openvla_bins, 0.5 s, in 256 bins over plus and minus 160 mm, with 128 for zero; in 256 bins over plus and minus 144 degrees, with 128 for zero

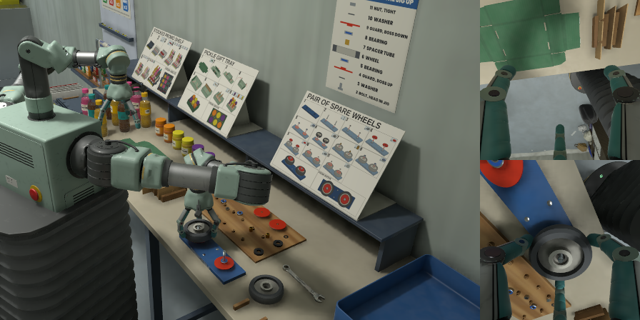R -133 221 1466, -4 89 46, -89 -24 38, 93, tips 0 -54 147, 48 27 147, -47 27 147. L -448 -152 1722, -4 89 46, 84 28 -46, 142, tips 0 82 147, 71 -41 147, -71 -41 147. Base. Camera 923, 4 -89 -46

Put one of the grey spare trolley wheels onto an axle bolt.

128 134 131 128 128 128 141 128 128 128 128 128 128 128 128 128 128 128 128 128 128 128 255 128 128 128 128 128 128 128 128 128 128 128 128
